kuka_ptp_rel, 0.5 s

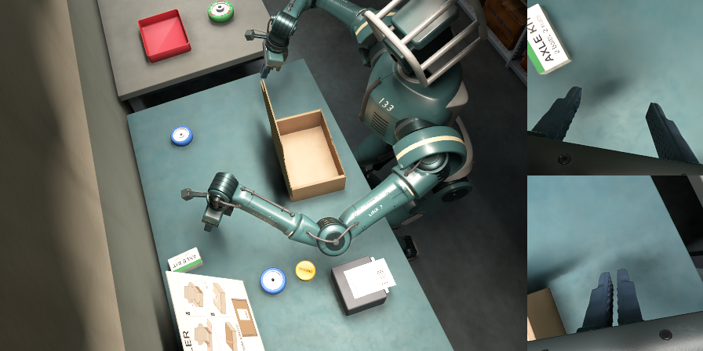R joints 77 62 -55 128 78 -103 63, 416 -257 145, 38 -4 -93, -6 -100 1, 7. L joints 73 26 -46 70 57 -97 6, 634 199 104, 30 -12 -95, -41 -91 -2, 72. Torso joints 274. Base. Camera 450 771 1290, 2 -49 -87, -98 14 -10

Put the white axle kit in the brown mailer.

R: GRIP(8.4)
L: PTP_REL {A1 0.79, A2 -3.41, A3 -0.34, A4 -15.35, A5 -14.29, A6 11.39, A7 19.37}
